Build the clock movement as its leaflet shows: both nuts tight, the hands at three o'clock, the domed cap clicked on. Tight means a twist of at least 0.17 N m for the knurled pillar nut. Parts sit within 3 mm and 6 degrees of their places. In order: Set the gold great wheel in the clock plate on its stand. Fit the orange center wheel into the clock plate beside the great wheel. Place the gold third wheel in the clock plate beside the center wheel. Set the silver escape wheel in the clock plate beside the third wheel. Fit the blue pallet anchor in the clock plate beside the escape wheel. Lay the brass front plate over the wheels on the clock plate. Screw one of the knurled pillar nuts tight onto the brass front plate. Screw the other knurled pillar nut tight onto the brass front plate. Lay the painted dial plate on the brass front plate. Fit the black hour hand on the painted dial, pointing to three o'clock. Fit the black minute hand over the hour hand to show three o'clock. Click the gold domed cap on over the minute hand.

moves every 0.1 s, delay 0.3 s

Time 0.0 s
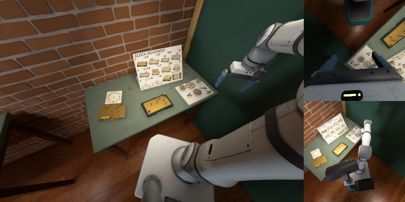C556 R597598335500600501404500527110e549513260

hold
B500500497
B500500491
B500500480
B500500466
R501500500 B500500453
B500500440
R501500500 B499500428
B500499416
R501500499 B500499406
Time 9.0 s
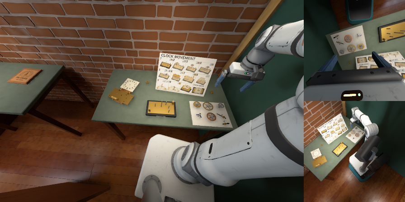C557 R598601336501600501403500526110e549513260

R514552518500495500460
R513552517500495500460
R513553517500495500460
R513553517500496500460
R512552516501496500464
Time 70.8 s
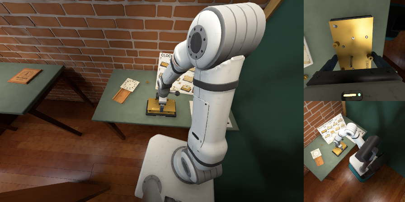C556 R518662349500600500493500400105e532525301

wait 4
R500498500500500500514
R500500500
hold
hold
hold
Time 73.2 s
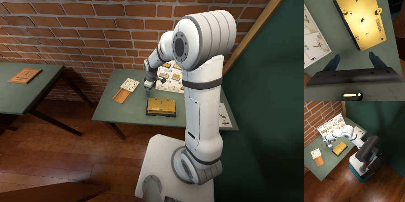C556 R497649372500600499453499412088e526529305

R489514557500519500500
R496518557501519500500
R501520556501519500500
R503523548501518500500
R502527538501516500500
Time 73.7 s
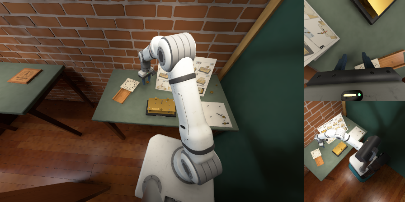C557 R489654400500600499427499432043e519546324

R502525524501512500500
R501519512501508500500
R501511504
R500505501
hold
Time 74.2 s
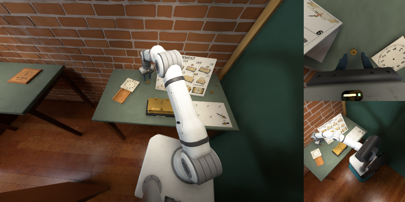C557 R489666419500600500411500454042e517567339

R500500500
hold
hold
hold
R500504500
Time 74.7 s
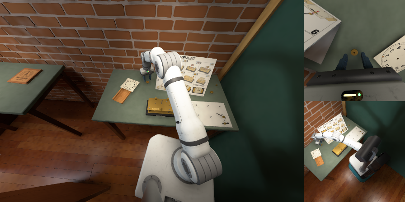C556 R489668420500600500411500455042e517569340

R500509500
R500515500
R500516500
R500515499
R500512499500501501460
R500507500500501501460
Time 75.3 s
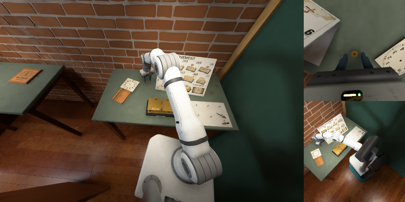C556 R489672420500600500411500455042e517571341

R500502500500500500460
R500499500500500500466
hold
R500499500500500500500
R500499500
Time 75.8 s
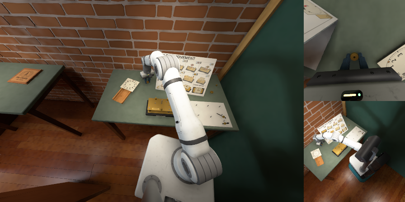C556 R489677420499600500410500456024e516574342

R500494500
R500487500500498500500
R501474499500493500500
R501464497500488500500
R503455492500483500500
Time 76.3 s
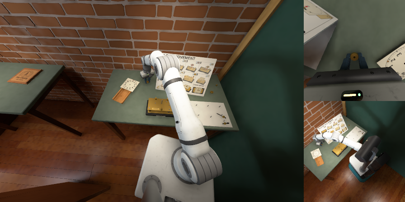C557 R489674420499600500411499455024e517572342

R506452485500480500500
R510458475500480500500
R515467466499481500500
R519479457499481500500
R523486451500481500500
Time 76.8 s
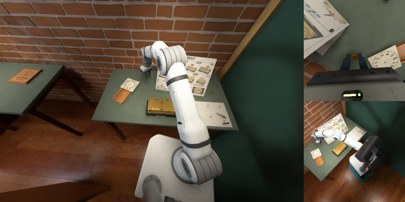C557 R491656416499600501425500434024e519561336

R527492449500482500500
R530493450499482499500
R533495452499481499500
R534495453500479500500
R536496455500479500500
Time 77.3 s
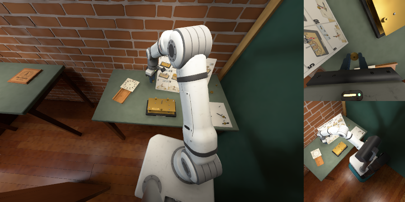C556 R502647393499600501450500413024e525540320

R538497457499478500500
R539499460499476500500
R540501462500475500500
R538504467500475499500
R533507473500477499500
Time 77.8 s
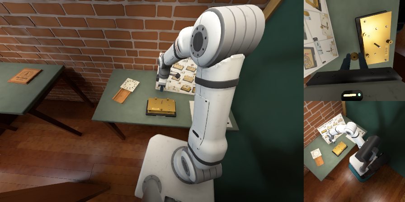C556 R520645370499600500485500401024e535526304

R524513481500480500500
R517519487500484500500
R509519493
R503515497500496499500
R500508500500499500500
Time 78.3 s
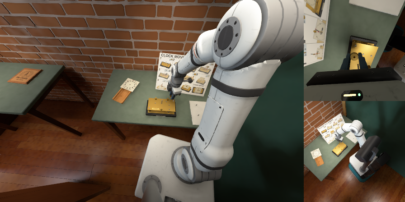C556 R536650357499600500524501403024e542521295

R499503500
hold
hold
hold
R501500501
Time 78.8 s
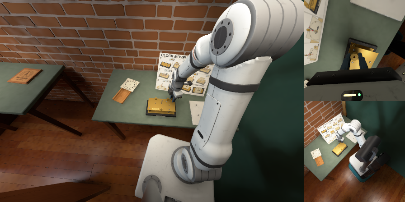C556 R538655355499600500530500404024e543523298

R503501501
R504502502
R504502502
R504502502500500499500
R505502502
R504502501
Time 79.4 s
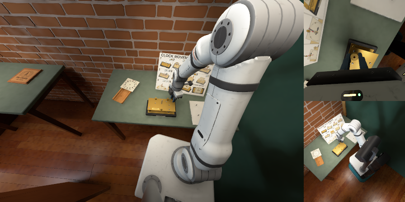C556 R539655356499600500530500404024e543523299

R502503501
R500503500
R500504500
R500505500
R500505500
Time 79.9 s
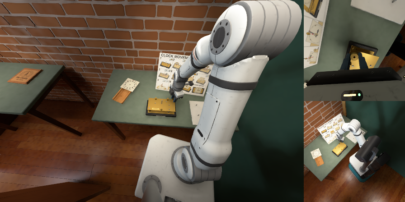C556 R540657357500600500530500404024e543524301

hold
R499502500
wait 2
R499502500500524500500
R499502500500547500500
R499502500500560500500
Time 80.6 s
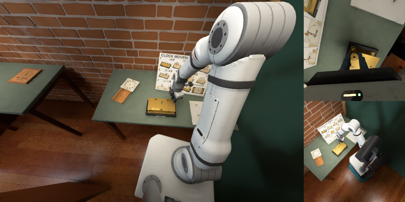C556 R540658357500600500530500404024e543525302

R499502500500561500500
R499502500500562500500
R499502500500562500500
R499502500500562500500
R499502500500562500500
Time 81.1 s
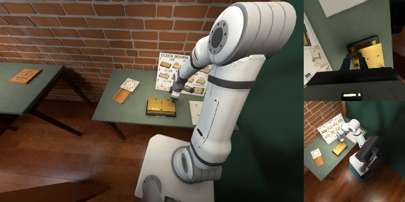C556 R540658357500600500459500409024e543525302

R499502500499562500500
R499502500499562500500
R499502500500561500500
R499502500500561500500
R499502500500562500500
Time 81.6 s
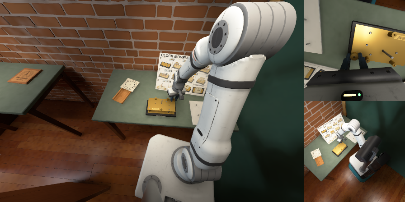C556 R540658357500600500400500492024e543525302

R499502500500562500500
R498502500500562500500
R498502500500562500500
R498502500500562500500
R498502500500561500500
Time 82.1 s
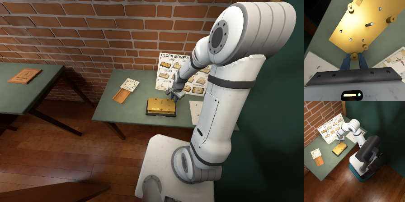C556 R541659357500600500444500583024e543525302

R498502500500561500500
R498502500500562500500
R498502500500562500500
R498502500500558500515
R499502500500538500510
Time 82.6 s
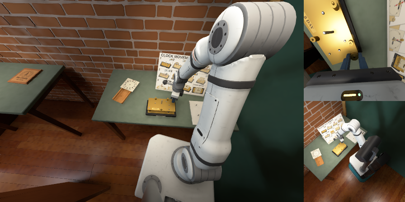C556 R541659357500600500545500589024e543525302

R499502500500516500500
hold
hold
hold
R500500500500476500500
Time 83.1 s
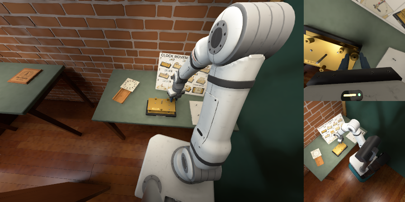C556 R541659356500600500594500534034e543525302

R500500500500452501500
R500500500500438501500
R500500500500437500500
R500500500500437500500
R499499500500437500500
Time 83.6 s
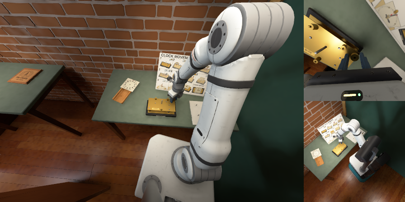C556 R540659356500600500572500569034e543525302

R500499500500437501500
R500500500500437500500
R500500500500437500500
R500500500500437500500
R500500500500437501500
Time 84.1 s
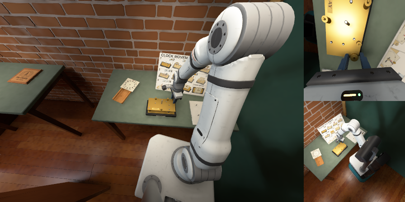C556 R540659356500600500472500596034e543525302

R500500500500437500500
R500500500500437500500
R500500500500437500500
R500500500500437500500
R500500500500437500500
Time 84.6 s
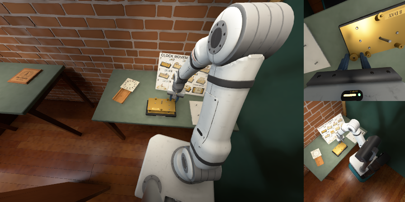C556 R540659357500600500402500518034e543525302

R500499500500437500500
R500499500500437501500
R500500500500437501500
R500500500500437500500
R500500500500437500500
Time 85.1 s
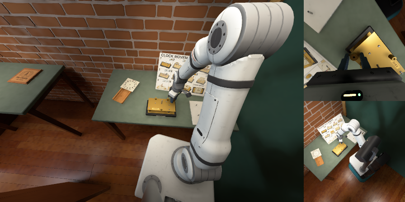C556 R540659357500600500439500421034e543525302

R500500500500437500500
R500500500500437500500
R500500500500437500500
R500499500500437501500
R500500500500441501485
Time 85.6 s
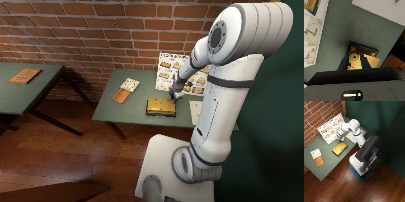C556 R540659357500600500543500410034e543525303

R501500500500462501500
R500500499500484500500
hold
hold
R499500500500501500493
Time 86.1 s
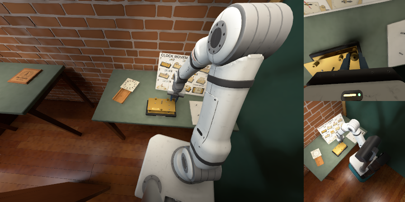C556 R540659357500600500597500476024e543525303

hold
R499500500500500500504
hold
hold
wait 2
R499500500500525500500
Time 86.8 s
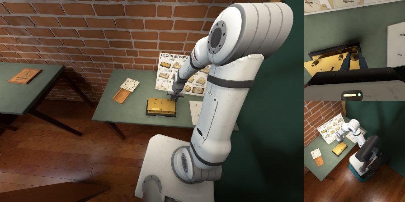C556 R540659356500600500597500477024e543525303

R499500500500550500500
R499500500500563500500
R499500500500564499500
R499500500500564499500
R499500500500564499500
R499500500500564500500
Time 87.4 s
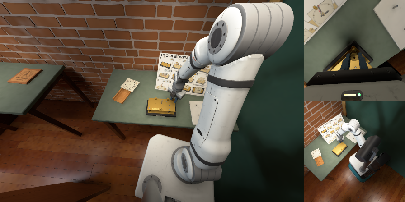C556 R540659356500600500556500417024e543525303

R499500500500564500500
R499500500500564500500
R499500500500563500500
R499500500500563500500
R499500500500563500500
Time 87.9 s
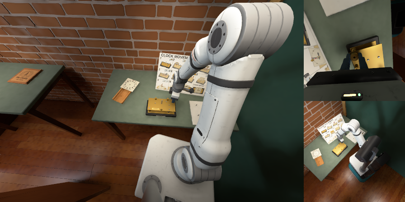C556 R540659357500600500460500408023e543525303

R499500500500564500500
R499500500500564500500
R499500499499563500500
R499500499499563500500
R499500499500563499500
